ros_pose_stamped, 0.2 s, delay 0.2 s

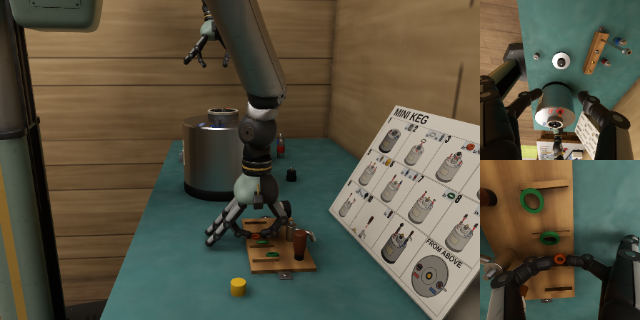R 413 -350 8, 0 0 -100, -98 21 0, 17, tips 0 -19 128, 23 97 134, 0 16 129, -23 98 133. L 484 340 346, -3 -23 -97, 99 -15 1, 57, tips 0 38 145, 23 -101 131, 0 -37 146, -23 -100 132. Base. Camera 177 -1038 388, 27 92 -28, 96 -28 0
right_pose: {position: {x: 0.4135, y: -0.3499, z: 0.0075}, orientation: {x: 0.628, y: -0.778, z: -0.001, w: 0.002}}
right_gripper: {position: 0.0173}
right_thumb: {thumb_x: 0.0000, thumb_y: -0.0191, thumb_z: 0.1281}
right_index: {index_x: 0.0230, index_y: 0.0969, index_z: 0.1341}
right_middle: {middle_x: 0.0000, middle_y: 0.0159, middle_z: 0.1293}
right_ring: {ring_x: -0.0230, ring_y: 0.0978, ring_z: 0.1333}
left_pose: {position: {x: 0.4835, y: 0.3399, z: 0.3462}, orientation: {x: 0.753, y: 0.648, z: -0.085, w: 0.080}}
left_gripper: {position: 0.0573}
left_thumb: {thumb_x: 0.0000, thumb_y: 0.0384, thumb_z: 0.1448}
left_index: {index_x: 0.0230, index_y: -0.1007, index_z: 0.1309}
left_middle: {middle_x: 0.0000, middle_y: -0.0366, middle_z: 0.1464}
left_ring: {ring_x: -0.0230, ring_y: -0.0999, ring_z: 0.1316}
base: {forward: 0.0000, left: 0.0000, turn_left: 0.000}

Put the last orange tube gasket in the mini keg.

right_pose: {position: {x: 0.4129, y: -0.3494, z: 0.0069}, orientation: {x: 0.628, y: -0.778, z: -0.002, w: 0.002}}
right_gripper: {position: 0.0083}
right_thumb: {thumb_x: 0.0000, thumb_y: -0.0164, thumb_z: 0.1287}
right_index: {index_x: 0.0230, index_y: 0.1029, index_z: 0.1291}
right_middle: {middle_x: 0.0000, middle_y: 0.0094, middle_z: 0.1304}
right_ring: {ring_x: -0.0230, ring_y: 0.1028, ring_z: 0.1287}
left_gripper: {position: 0.0577}
left_thumb: {thumb_x: 0.0000, thumb_y: 0.0395, thumb_z: 0.1448}
left_index: {index_x: 0.0230, index_y: -0.1034, index_z: 0.1283}
left_middle: {middle_x: 0.0000, middle_y: -0.0367, middle_z: 0.1464}
left_ring: {ring_x: -0.0230, ring_y: -0.1037, ring_z: 0.1280}
base: {forward: 0.0001, left: 0.0000, turn_left: 0.000}
